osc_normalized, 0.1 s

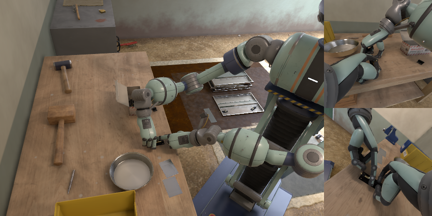R 511 -409 -4, 2 2 -100, 58 81 3, 1, tips 18 35 105, 20 56 107, 6 45 63, -10 43 56. L 429 -356 3, -33 -48 -82, -82 58 -1, 0, tips 33 -78 94, 31 -118 118, 5 -40 64, -10 -38 59. Camera 1029 9 834, -60 -43 -68, -63 77 6

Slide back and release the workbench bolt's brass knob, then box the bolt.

[0.000, 0.000, 0.000, 0.000, 0.000, 0.000, 1.00, 0.000, 0.000, 0.000, 0.000, 0.000, 0.000, 0.000, 0.000, 0.000, 0.000, 0.000, 0.000, -0.019, 0.011, -0.001, 0.000, 0.000, 0.000, 1.00, 0.000, 0.000, 0.000, 0.000, 0.000, 0.000, 0.000, 0.000, 0.000, 0.000, 0.000, 0.000]
